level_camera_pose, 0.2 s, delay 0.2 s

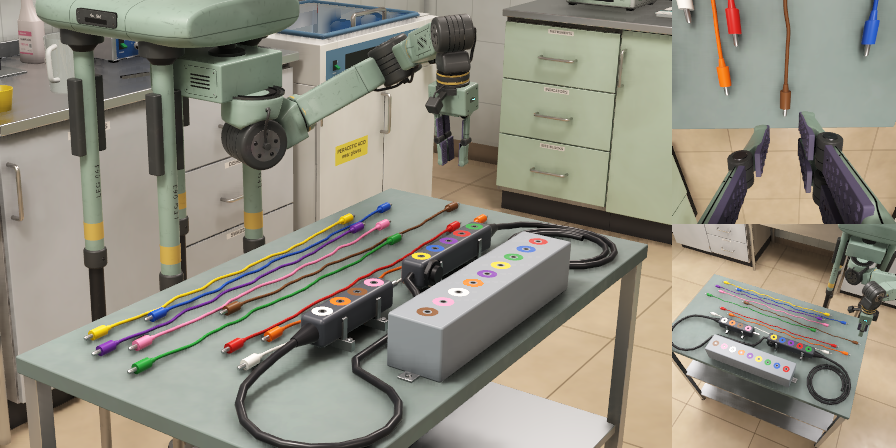R 239 609 2125, 7 99 10, -81 0 59, 26. Base. Camera 1576, 0 33 94, 100 -1 0
R560652781507599510419500559026 B500500500

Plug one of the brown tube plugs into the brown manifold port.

R557667778507599509421500561026
